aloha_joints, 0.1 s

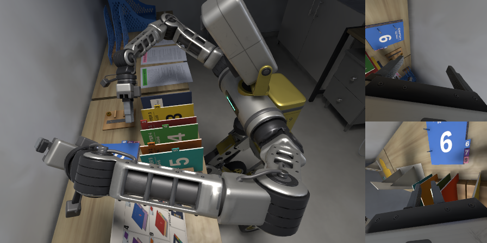R joints 124 39 -111 96 -43 53 55, 474 -41 197, 14 65 -75, -12 -74 -66, 26. L joints -43 140 52 72 -19 47 -105, 600 163 331, 53 -69 -49, 64 -6 77, 110. Torso joints 241. Base. Camera 382 503 728, -12 -67 -74, -97 23 -5
[-0.747, 2.448, 0.915, 1.249, -0.340, 0.827, -1.828, 1.00, 2.170, 0.674, -1.931, 1.676, -0.749, 0.923, 0.964, 0.23, 0.241, 0.000, 0.000, 0.000]

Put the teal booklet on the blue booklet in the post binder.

[-0.747, 2.448, 0.915, 1.248, -0.339, 0.827, -1.828, 1.00, 2.268, 0.525, -1.942, 1.640, -0.750, 1.033, 1.094, 0.23, 0.241, 0.000, 0.000, 0.000]
